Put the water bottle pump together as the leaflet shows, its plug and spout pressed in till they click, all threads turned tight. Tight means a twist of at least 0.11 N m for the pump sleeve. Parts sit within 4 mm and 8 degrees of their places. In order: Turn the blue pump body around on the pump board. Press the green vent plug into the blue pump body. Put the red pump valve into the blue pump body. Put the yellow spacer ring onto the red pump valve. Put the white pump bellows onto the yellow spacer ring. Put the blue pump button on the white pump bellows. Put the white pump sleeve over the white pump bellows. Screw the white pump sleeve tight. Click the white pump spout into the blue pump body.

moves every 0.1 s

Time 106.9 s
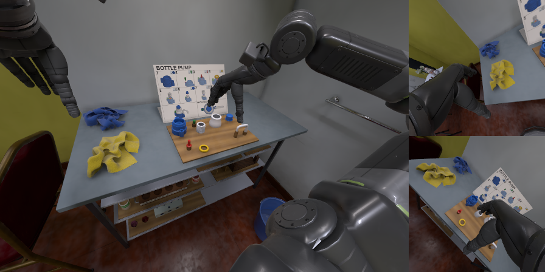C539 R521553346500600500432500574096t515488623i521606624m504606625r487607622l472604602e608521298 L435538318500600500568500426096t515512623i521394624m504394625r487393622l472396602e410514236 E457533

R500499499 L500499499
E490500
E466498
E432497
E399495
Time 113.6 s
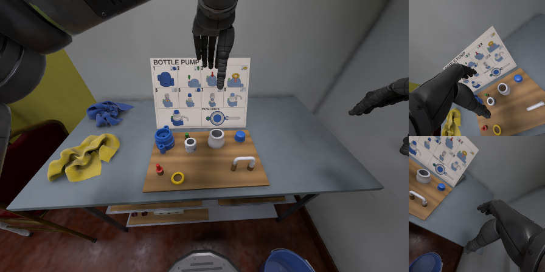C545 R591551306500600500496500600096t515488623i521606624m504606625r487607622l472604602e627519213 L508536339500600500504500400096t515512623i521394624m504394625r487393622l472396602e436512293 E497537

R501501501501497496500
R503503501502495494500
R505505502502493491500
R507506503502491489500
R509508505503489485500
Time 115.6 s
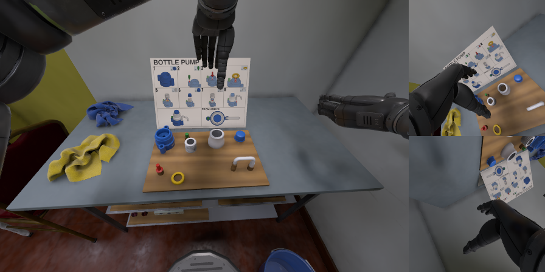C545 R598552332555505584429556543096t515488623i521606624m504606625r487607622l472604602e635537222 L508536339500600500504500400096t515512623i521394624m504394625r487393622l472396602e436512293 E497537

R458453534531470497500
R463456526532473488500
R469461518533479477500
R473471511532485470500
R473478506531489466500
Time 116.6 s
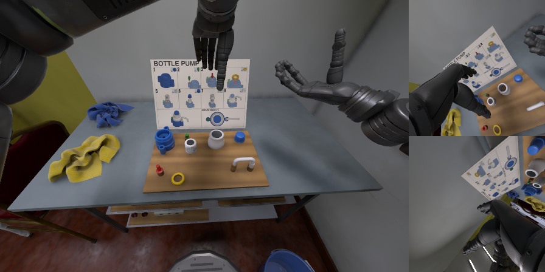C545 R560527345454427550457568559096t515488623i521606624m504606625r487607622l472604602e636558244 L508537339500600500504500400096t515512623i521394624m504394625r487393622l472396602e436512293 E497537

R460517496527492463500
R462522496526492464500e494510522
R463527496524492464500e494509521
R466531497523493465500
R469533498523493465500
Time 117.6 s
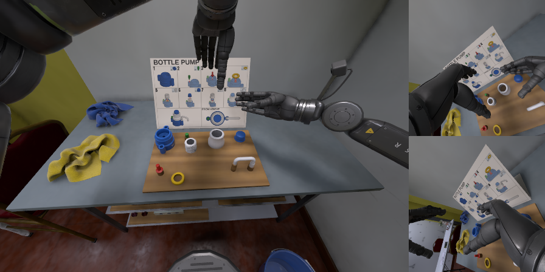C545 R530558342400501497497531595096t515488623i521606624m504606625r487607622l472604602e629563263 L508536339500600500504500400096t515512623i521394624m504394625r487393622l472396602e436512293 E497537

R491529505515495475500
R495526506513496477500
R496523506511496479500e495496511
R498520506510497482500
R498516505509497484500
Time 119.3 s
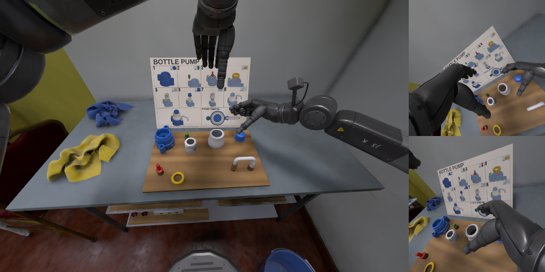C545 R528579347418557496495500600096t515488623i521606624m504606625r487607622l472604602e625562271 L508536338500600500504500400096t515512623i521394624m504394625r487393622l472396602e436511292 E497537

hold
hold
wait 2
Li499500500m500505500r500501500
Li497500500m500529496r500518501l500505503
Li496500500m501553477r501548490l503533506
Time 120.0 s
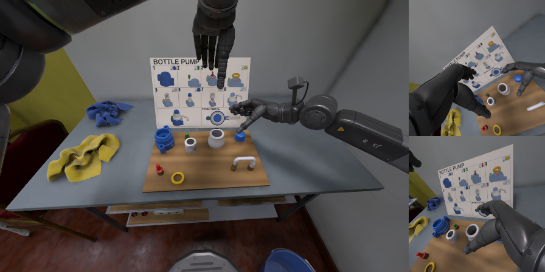C545 R528579347418557496495500600096t515488623i521606624m504606625r487607622l472604602e625561271 L508536338500600500504500400093t515512623i519394624m504414623r488406623l472400604e436511292 E497537

Li496500500m502552460r502562461l507560489
Li497500500m502530456r502542450l507556460
Lr501516459l502528455
Lm500501489
Lm500500497l500498490
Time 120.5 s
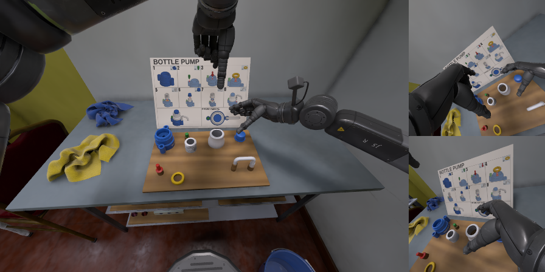C545 R528579347418557496495500600096t515488623i521606624m504606625r487607622l472604602e625561271 L508536338500600500504500400071t515512623i515396624m506456576r489460569l478461564e436511292 E497537

L498499499t500498501i500502501r501500497l501500496
L493499500500504500500t500493501i500507501
L485501502500509500500t500488501i500510501
L475510504500517500500t500493502i500506501m500500499l500500499
L468522506500524500500t500500501i500501500
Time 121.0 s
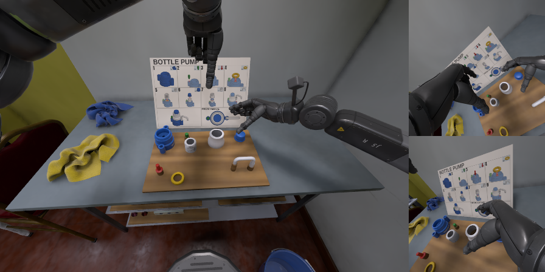C545 R528579347418557496495500600096t515488623i521606624m504606625r487607622l472604602e625562271 L504537339499600500493500400057t515503625i515405626m506456574r491460566l479461560e429514293 E497537

L465530507500531500500t500501500i500501500
L466532507500535499500
L469531506500537499500m500500501e455540497
L472530505500537500500t500498499
L473529504500537500500t500499500
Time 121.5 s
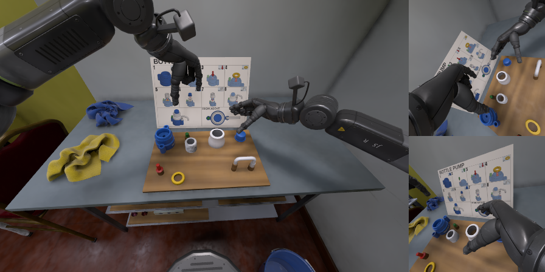C545 R528579347418557496495500600096t515488623i521606624m504606625r487607622l472604602e625561270 L489552343500600500441500420057t515503625i516406626m506456574r491460566l478461560e408532293 E497537

L474529505500537500500t500492501i500509501m500500498r500500499l501500499
L474529505500537500500t500499500i499500500m500501500r499500500l501500500
L475529505500538500500t500495500i500503500m500500499
L475529505500538500500t500502499i500495499m500500501r500500501
L475530505500537500500t500496500i500503500m500500499r501500500e503523503
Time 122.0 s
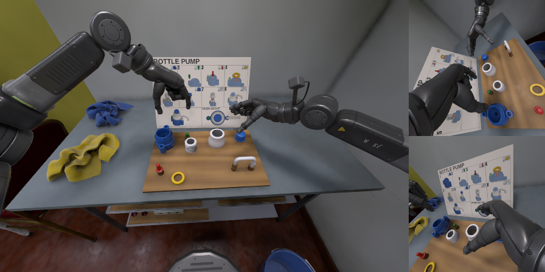C545 R528579347418557496495500600096t515488623i521606624m504606625r487607622l472604602e625561270 L476568346500600499403500475051t516499625i515408626m506456574r490460566l479461559e401549293 E497537

L474533505501537500500t500502500i500497500m500500501r500500501e506519504
L473535505501537500500i500498500
L473538505500536500500
L474538505500532500500
L479533504500525500500
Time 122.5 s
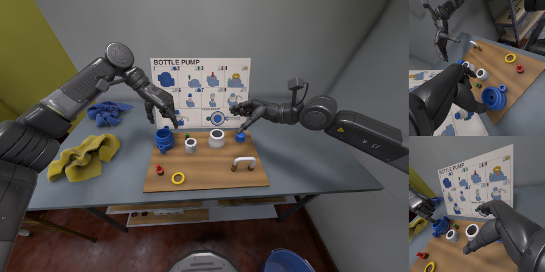C545 R528579348418557496495500600096t515488623i521606624m504606625r487607622l472604602e625562270 L464585349500600499404501527053t515500625i515407626m506456575r490460567l479461560e406558295 E497537

L485526502501517501500
L493514500501509501500
hold
hold
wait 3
L499498499
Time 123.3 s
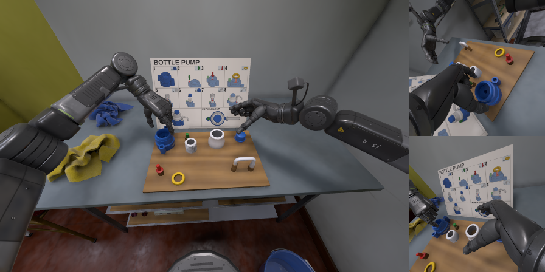C545 R528579348418557496495500600096t515488623i521606624m504606625r487607622l472604602e625562270 L461592350500600500409500542053t515500625i515407626m506456575r490460567l479461560e408561296 E497537

hold
hold
L499498499
hold
hold
L500502498t500497500i500503500
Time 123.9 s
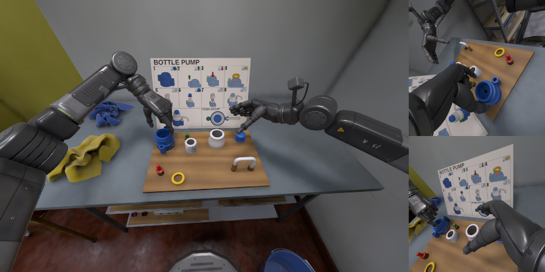C545 R528579348418557496495500600096t515488623i521606624m504606625r487607622l472604602e625562270 L461592350500600500409500542053t515500625i515407626m506456575r490460567l479461560e408561296 E497537

L501506498
L501510498t500497500i500503500
L500511498t500497500i500503500
L500510499t500497500i500503500
L499509499t500497500i500503500
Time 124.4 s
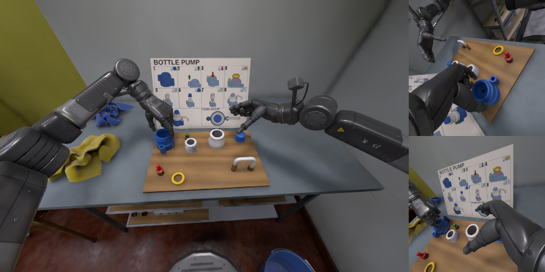C545 R528579348418557496495500600096t515488623i521606624m504606625r487607622l472604602e625562270 L461596349500600500409500542046t515495625i515412626m506456575r490460567l479461560e408563296 E497537

L500505499t500497500i500503500
L499503499t500497500i500503500
Lt500497500i500504500
Lt500497500
Lt500497500i500504500
Li500504500
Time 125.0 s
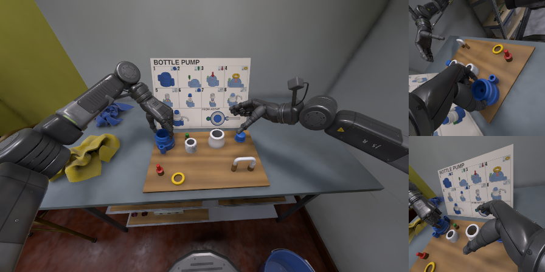C545 R528579348418557496495500600096t515488623i521606624m504606625r487607622l472604602e625562270 L461598349500600500409500542039t515491625i515417626m506456575r490460567l479461560e408564296 E497537

L500499498t500502500i500500499
Lt500494499i500507499m500500499r500500499l500500499
Lt501485499i501514499m500500497r500500497l500500498
L499496499500498500500t501480498i502519498l501500497
L499491499500495499500m500500497r500500497e495494499
L500489498500487499500t501478497i502521496m500500497r500500497l501500497
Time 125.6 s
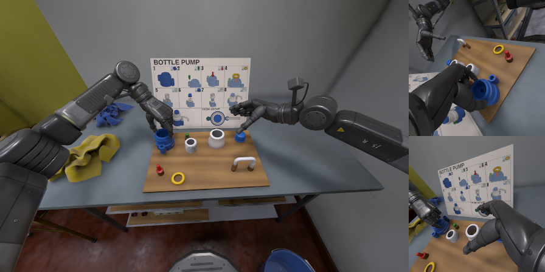C545 R528579347418557496495500600096t515488623i521606624m504606625r487607622l472604602e625562270 L461597349500600500408500540036t515489625i516420625m506456571r490460563l479461557e407564295 E497537

L500491497500476500500m500500497r500500497
L500495496500466500500m500500497r500500497l500500498
L500497496500460500500m500500497r500500497l500500498
L500497496501459499500
L500498496500458499500m500500497r500499497l500499498e472496478
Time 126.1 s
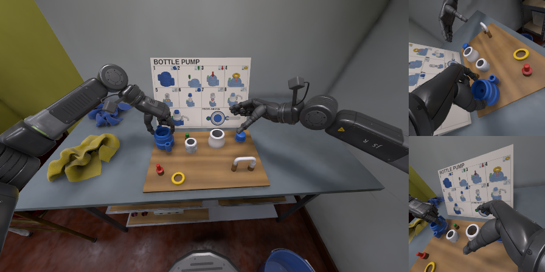C545 R528579347418557496495500600096t515488623i521606624m504606625r487607622l472604602e626561270 L461595348500600500401500487036t515489625i516420625m506456567r490460559l479461553e394564287 E497537

L500498497500459499500
L501498497500458500500m500500497
L501499496500458500500
L501498497500458499500m500499498r500499499l500499499
L501498497500458499500
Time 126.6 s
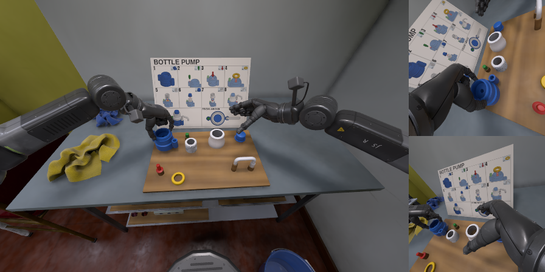C545 R528579348418557496495500600096t515488623i521606624m504606625r487607622l472604602e626562270 L462595347500600500427500431036t515489625i516420625m506456563r490460557l479460552e386561280 E497537

L501499497500458500500
L501499497500457500500r499498499l500499500
L501499497500458500500e514494514
L501499497500458500500
L500499497500458500500
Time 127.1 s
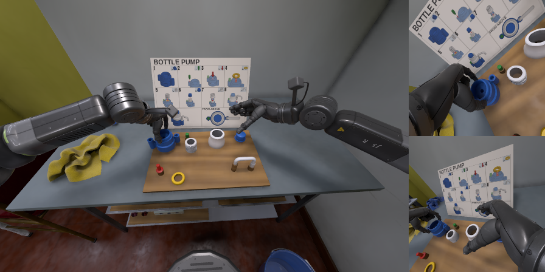C545 R528579348418557496495500600096t515488623i521606624m504606625r487607622l472604602e625562271 L462595346500600500495500400036t515489625i516420625m506455562r490457556l478458551e391559285 E497537

L501499497500458500500
L501499497500458500500e531498522
L501500496500461500500e530493520
L500501496500465500500e525485516
L500503497500474500500e520483512
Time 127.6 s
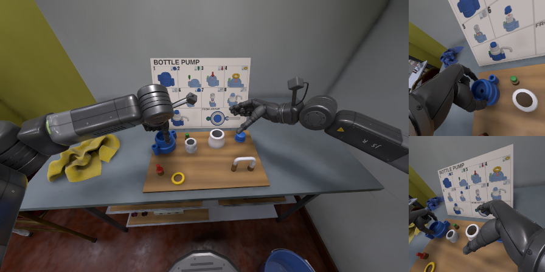C545 R528579347418557496495500600096t515488623i521606624m504606625r487607622l472604602e625562270 L462596345500600500558500418036t515489625i516420625m506455562r490457556l478458551e403556294 E497537

L500505499500485500500
L499506499499493500500e506495503
Le502497501
hold
hold
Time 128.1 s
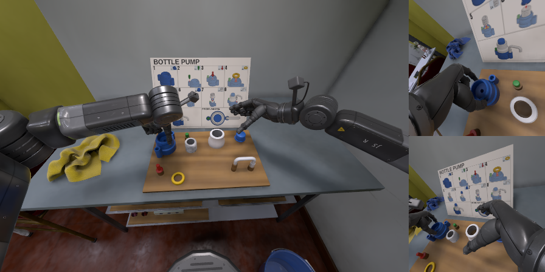C545 R528579347418557496495500600096t515488623i521606624m504606625r487607622l472604602e625561270 L462598344500600500569500427036t515489625i516420625m506455562r490457556l478458551e407553296 E497537

hold
L499500499t502484498i501516498
Lt500494500i500505500e500495500
Lt500501500i500499500
L499498499i500499500e500489499
L499497499t500502500i501498500e500489499
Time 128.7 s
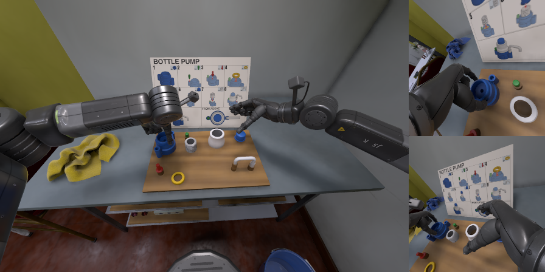C545 R528579347418557496495500600096t515488623i521606624m504606625r487607622l472604602e625561270 L462598344500600500569500427039t516491625i516418625m506455562r490457556l478458551e406551296 E497537

L499496499t500502500i500498500e500488499
L500502499t500505500i500494500m500500502r500501501l500501501e501493500
L500505499t499508500i499491500m500501506r500501502l500500503e501494500
L499495499t499506500m500502507r500502506l500501504e500491499
L499481499t500503500m500501507r500501504l501503504e500483498
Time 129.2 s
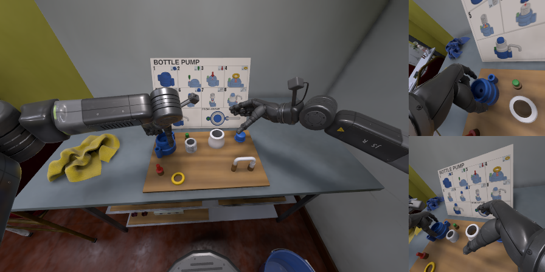C545 R528579348418557496495500600096t515488623i521606624m504606625r487607622l472604602e625562270 L462599344500600500569500427050t515498625i515409626m506457568r490459559l478459554e407546296 E497537

L499475499i500498500m500500506r500502504l501502504e500479497
L500480499i500499500r500502503l501501504e502482498
L499489499r500501503e502490499
L499495499m500500501
Lr500499501
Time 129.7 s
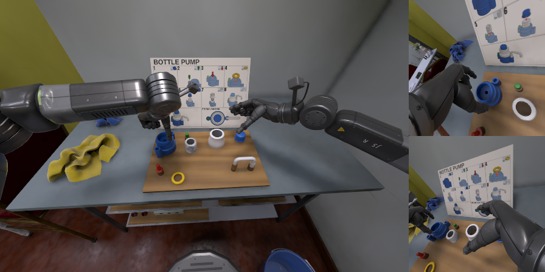C545 R528579348418557496495500600096t515488623i521606624m504606625r487607622l472604602e625562271 L462591345500600500569500427052t515499625i515408626m506457574r490461564l479461559e407539295 E497537

Lr500499501
Lr500499501
L501497500501503500500t500495500i500505500
L505493502501509500500t500490500i500511500r500500501
L510491505500517500500t500489500i500511500
L514493507500525500500t500490500i500511500
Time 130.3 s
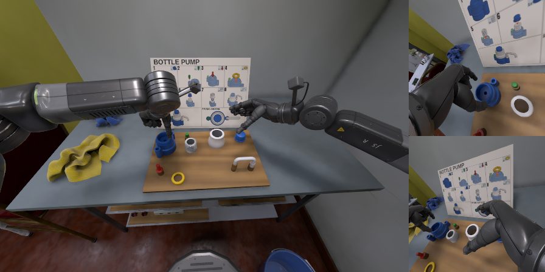C545 R528579347418557496495500600096t515488623i521606624m504606625r487607622l472604602e625562270 L465589345500600500560500420038t515491625i515418626m506457574r490460566l479461559e407539294 E497537

L517496508500531500500t500490500i500511500
L518499508500534500500t500491500i500505500e490502495
L517501508500534500500t500497500i500502500e490503495
L515502508500534499500t500497499i500508499m500500499r500500499e489507495
L515503507500535499500t500499500i500503500m500500501r500499500e490510496
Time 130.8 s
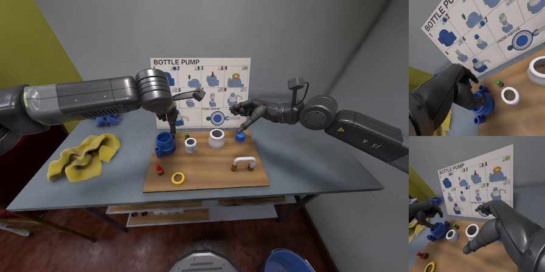C545 R528579348418557496495500600096t515488623i521606624m504606625r487607622l472604602e625562271 L473589350499600499510499401023t515481625i515428625m506457574r490460566l479461559e403540292 E497537

L514505507501535499500t500496499i500504499m500499500e492511497
L514507507501534500500t500487498i501511498m500500498r500500498l500500498e494511498
L513509507501534500500t500499500i500499500m500499500r500500501l500500501e497513500
L513511506500534499500m500500501r500500501l500500501e500514502
L511514505500533499500i499493501
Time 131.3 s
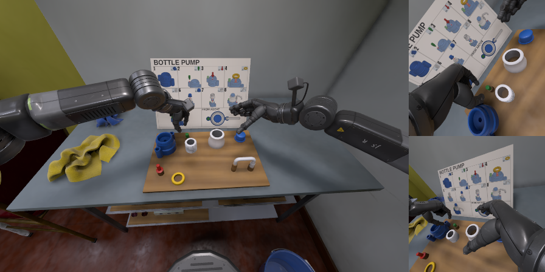C545 R528579348418557496495500600096t515488623i521606624m504606625r487607622l472604602e625562271 L480593354500600500454500411017t515476624i516431625m506456574r490460566l478461560e400546292 E497537

L509515504500528499500
L505514502501520500500
L502509500501512500500
L500504499
hold
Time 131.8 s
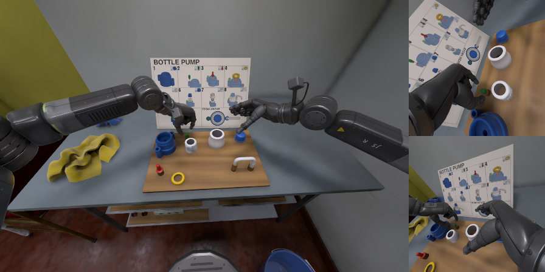C545 R528579347418557496495500600096t515488623i521606624m504606625r487607622l472604602e625562270 L483599355500600500429500429020t515478624i515429625m506456574r490459566l478461560e401551293 E497537

L499499499500500500500
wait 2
L500502500t500497500i500503500
L500505500t500495500i500505500
L500509500t500495500i500505500
L500510500t500496500i500505500
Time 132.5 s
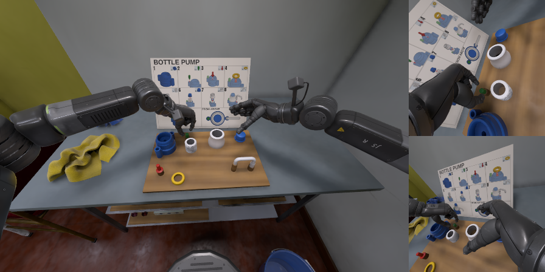C545 R528579348418557496495500600096t515488623i521606624m504606625r487607622l472604602e625562270 L483601355500600500429500429014t515474624i515433625m506456574r490459566l478461560e401552293 E497537

L500511499t500496500i500505500
L500509499t499496500i500505500
L499506499t500496500i501505500
L499502499t500496500i501505500
Lt500496500i500505500
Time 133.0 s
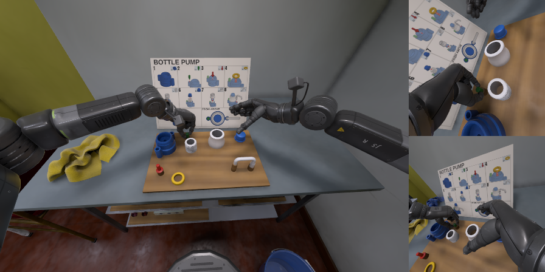C545 R528579348418557496495500600096t515488623i521606624m504606625r487607622l472604602e625562270 L483605356500600500429500429005t515468624i516440626m506456574r490459566l478461560e402555293 E497537

Lt500500499i500502500
Lt501492498i501509497m500500499r500500499l501500499
Lt502483494i503517493m500500497r500500497l501500497
Lt502477491i504521490
Rm500499500 Li504520491m500500497r500500497l501500497
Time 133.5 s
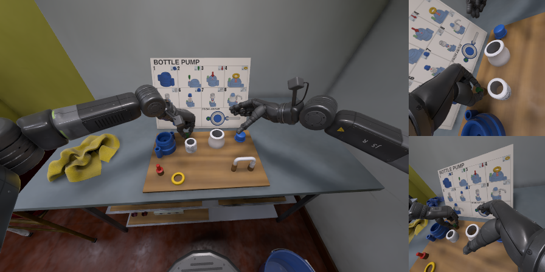C545 R528579348418557496495500600096t515488623i521606624m504606625r487607622l472604602e625562270 L483605355500600500429500429002t515467624i516443625m506456572r490460564l479461557e402555293 E497537

Ri498500500m500485500r500492501l500499501 Lt502478492i504521491m500500497r500500497l501500497
Ri496500500m500453485r500462496l502480507 Lm500500497r500500497
Ri495500500m501445465r502438471l505448498 Lm500500497r500500497l500500498
Rm502460454r502448450l507438471 Lm500500497r500500497l500500498
Ri498500500m502484465r503475452l505460452
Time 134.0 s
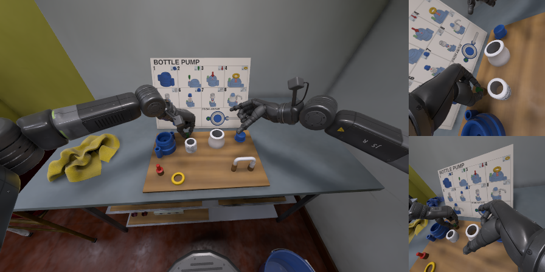C545 R528579347418557496495500600073t515488623i516604624m505548591r489544593l477551599e625562270 L483605355500600500429500429002t515466624i516443625m507456567r490460559l479461554e402555293 E497537

Rr501496474 Lm500500497r500499498l500499498
Rl500501483
Rr500500498l501500498 Lm500500497r499499498
R496499495t500505501i500495501r500500499l500501498 L499496499
R491500488500502499500t500511502i500489502 L499489499m500499498r500499499l500499499
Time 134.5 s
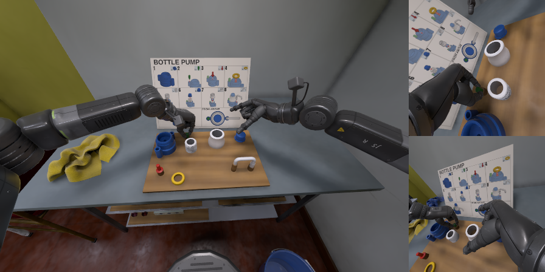C545 R528579347418557496495500600070t515489623i515604624m506544575r490540567l479538561e625562270 L483605355500600500429500429002t515466624i516443625m507456564r490459557l479460552e402554293 E497537

R481502478499505498500t500512501i500488501 L499482499500504500500
R469504469499509497500t500512500i500487500 L498478499500511500500
R459505466499512497500t500510500i500489500 L494479499500520500500r499498499l500499500
R452504468499514496500t500511500i500488500 L490481499500528500500
R449503474499516496500t500512500i500488500 L486485499499532500500
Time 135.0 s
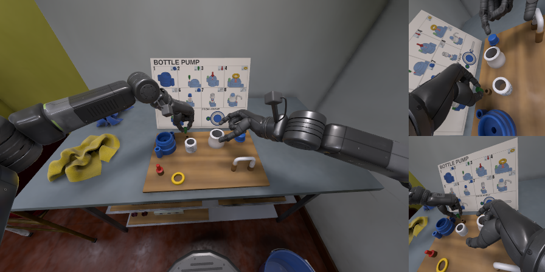C545 R513582335421561507510501599041t515508625i515584626m506544575r490540566l478539560e621564277 L481596356500600500415500447002t515466624i516443625m507455562r490457556l478458551e401553293 E497537

R446503478499518496500t500510500i500495500 L484489500500534500500e508505505
R445503482499520496500t500502500i500496500 L483493499500535500500e511504506
R443503486499520495500t500502500 L482495499500535500500
R443505491499519495500t500502500e407496548 L482497498500534500500
R443507495499518495500t500505499i500494499m500500499r500500499l501500499e409482537 L480500499500533500500
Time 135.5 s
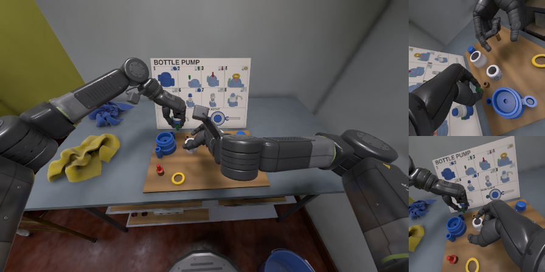C545 R487584328431566529540502592029t515516625i515576626m506544575r490540566l478539560e585568303 L474593355500600499400500501002t515466624i516443625m507455562r489457556l478458551e407556296 E497537

R445509501499516495500t500502500i499500500m500499500l501500500e416468524 L482503499500529500500
R448512508499514496500e423462513 L486504499500523500500
R459514513499511497500e442466505 L491504498501514500500
R474514516499508498500i500501500e462475501 L496503498501507501500
R487509513500505499500e482485500 L500500499500502501500
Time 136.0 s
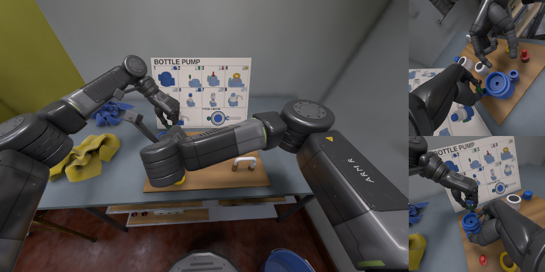C545 R466590333443571542559500581026t515518625i515575625m506543575r490540566l479539560e553553310 L468595355501600500406501534002t515466624i516443625m507455562r489457556l478458551e413556298 E497537

Rm500501500
R500500501500500500500
hold
R501499499
L500499499
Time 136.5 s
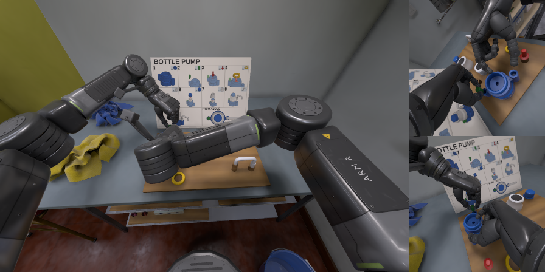C545 R464591335444571543561500580027t515518625i515576625m506544574r490540566l479539560e551552310 L468595355500600499406500534002t515466624i516443625m507455562r489457556l478458551e414556299 E497537

hold
R502499499
R503499499 L502499499
R503499499
hold
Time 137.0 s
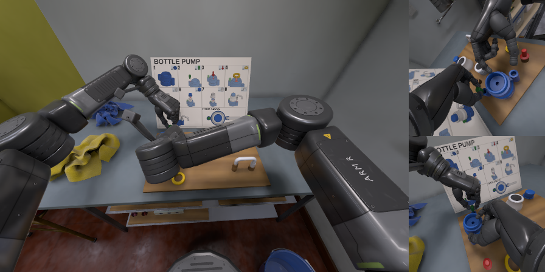C545 R465591334444571543560500580027t515518625i515576625m506544574r490540566l479539560e552552310 L468595355500600499406500534002t515466624i516443625m507455562r489457556l478458551e414556299 E497537

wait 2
R500499500t500506500i500495500 L500500498500500499500
R499500501 L500501498
R497501502t500506500i500495500 L500503498500500499500
R496502502t500505500i500495500 L501504499
R496503503t500505500i500495500 L501505499t504479492
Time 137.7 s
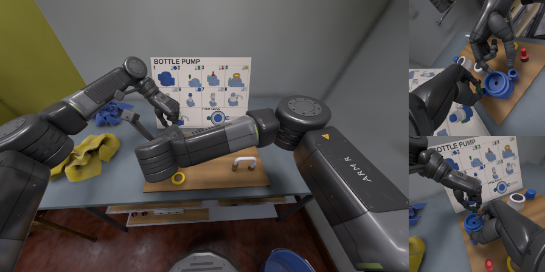C545 R464592335444571543561500580017t515525625i515570626m506544574r490540566l479539560e551552309 L468596355501600499406502534002t515466624i516443625m507455562r489457556l478458551e413557298 E497537

R496504503t500505500i500494500 L501504499
R497506502t499505500i500494500 L501504499
R497507501t499505500i500494500 L501503499t501484494
Rt500505500i501494500 Lt501485494
Rt500506500i501494500 Lt499505503i499494503m500502512r501503510l501503509
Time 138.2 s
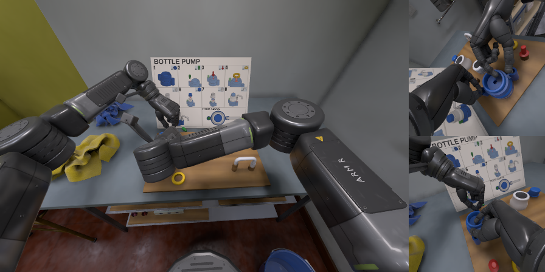C545 R462595337444571543560500580005t515533625i515561626m506544574r490540566l479539560e549554309 L468599355501600499406502534000t516459622i517450623m507455562r489457556l478458551e413558298 E497537

Rt500504500 Lt499501502i499497502
R502499499t501507498i501493498m500500499l500500499 Lt499500502i499499502r500502508
Rt500502500i500498500m500499500l500499500 Lt500496500i500503500
Lt500497499
Rr500500501 Lt501488496i502512496m500500498r500500498l500500498
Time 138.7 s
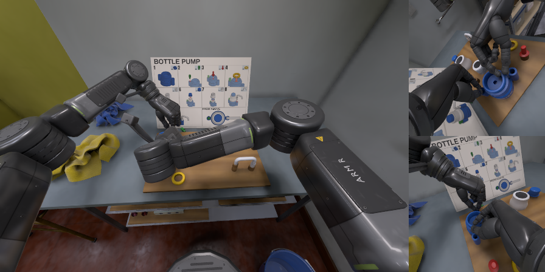C545 R462595337444571543560500580000t515538625i516555626m506543574r490540566l479539559e549554309 L468599355501600499406502534000t515460624i516448626m507457574r490460566l479461560e413558298 E497537

Lt502485495i503514494m500500497r500500497l501500497
Rt500499500i500501500m500501500 Lt501491498i502508497r500500498l501500498
Rt500493500i499507500 Lt500497498i500503498
Rt500489500i499511500 Lt500507500i498493500m500500501r500500501l500500501
Lt500514500i498486500m500500503r500500502l500500502
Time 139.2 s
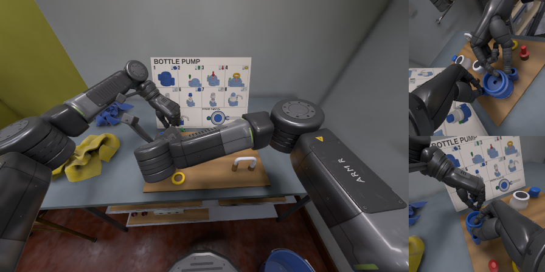C545 R462595337444571543560500580006t515532625i515561626m506544575r490540566l479539560e549554309 L468599355501600499406502534000t515460624i517447625m507457572r490460564l479461558e413558298 E497537

Lt500514500i498486500r500500502
Lt500509500r500500502
hold
hold
hold
R501498499
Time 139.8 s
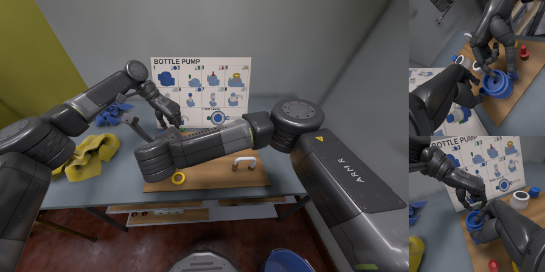C545 R462595337444571543561500580013t515527625i515566626m507544575r490540566l479539560e549554309 L468599355501600499406502534013t515473624i515433625m507457574r490460566l479461559e413558298 E497537

R501497499
R501496499
R502494499
R505488496
R510482492 L501498499
